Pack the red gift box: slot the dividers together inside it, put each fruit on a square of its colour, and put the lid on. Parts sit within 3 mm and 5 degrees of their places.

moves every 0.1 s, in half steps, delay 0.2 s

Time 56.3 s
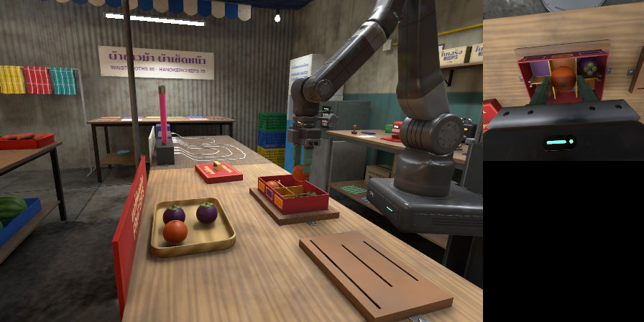C513 R544549442500600500527500404050e602418438

R500512500
R500526500
R502540501
R502548501
R502550501
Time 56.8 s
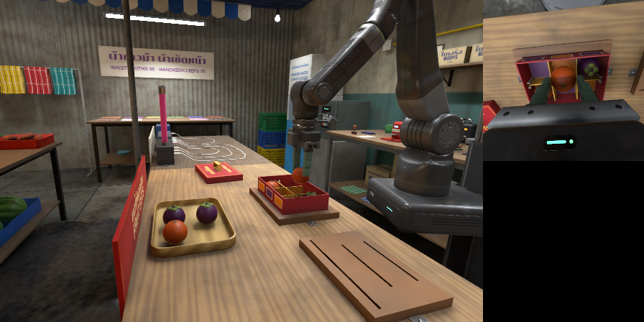C513 R544555442500600500527500404050e597420437

R502542501
R502526501
R500512500500498500503
hold
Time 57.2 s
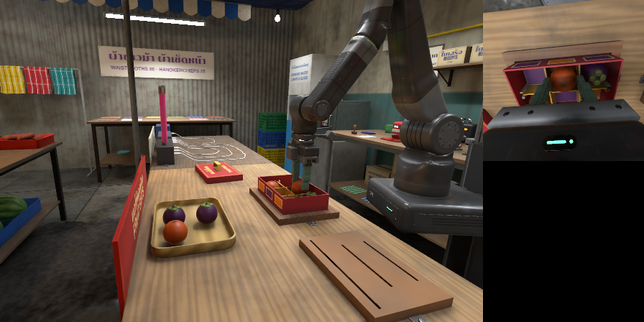C513 R544564442500600500527500404050e589424435

hold
hold
hold
hold
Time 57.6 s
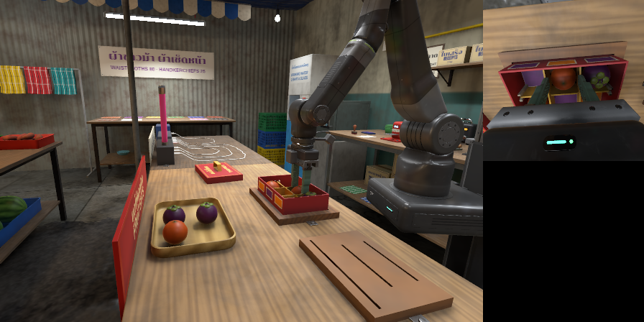C513 R544564442500600500527500404053e588424435

R502468501
R497438497
R470436481
R438452462500500500510
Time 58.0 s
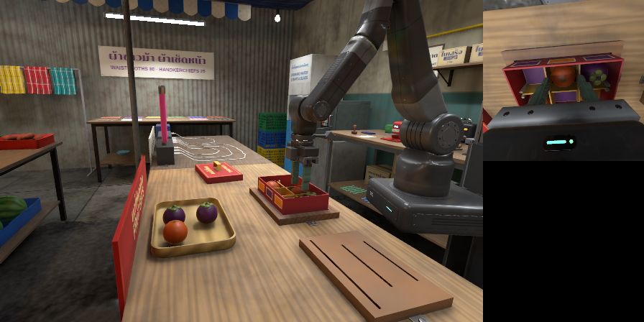C513 R543556442500600500527500404053e594421436

R416472450
R407490446
R403498445
R405500445
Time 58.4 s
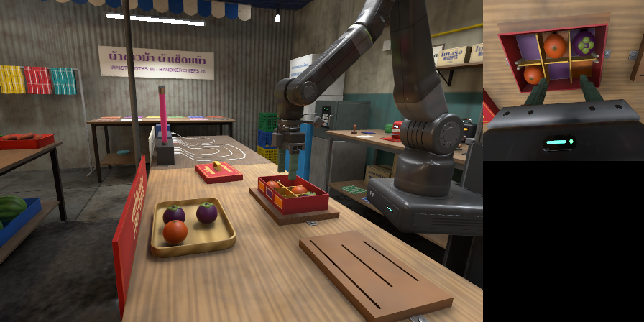C513 R526551432500600500527500404063e589424432

R405500445
R405498445
R405498445
R407500446
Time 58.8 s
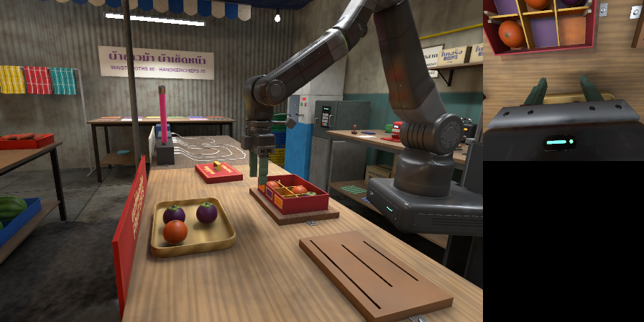C513 R502551419501600500527500404063e576434426

R407508446
R411514447
R434526461
R459530476
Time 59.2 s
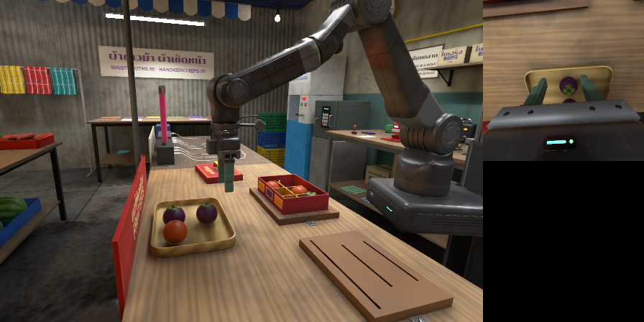C513 R482553407501600500528500404063e563447419

R482518491
R496504499
hold
hold
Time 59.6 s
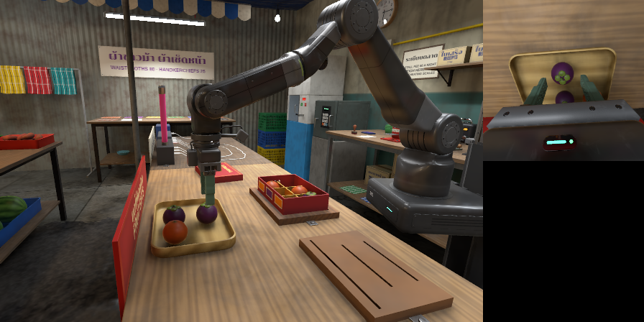C513 R478557405500600500527500404063e558454417

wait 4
R501498502
hold
hold
hold
R501516502
R499534504
R497540503
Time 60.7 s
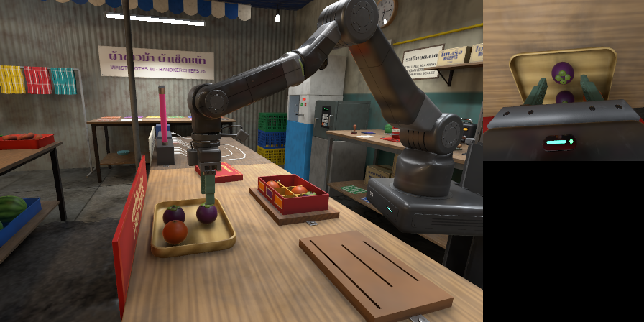C513 R478558405500600500527500404063e558454417

R499532502
R502516501
hold
hold
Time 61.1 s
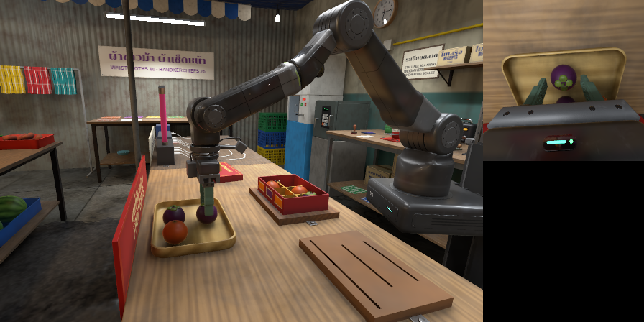C513 R477565405500600500527500404063e555458416

R501500502500500500497
hold
hold
R502496501499502502497
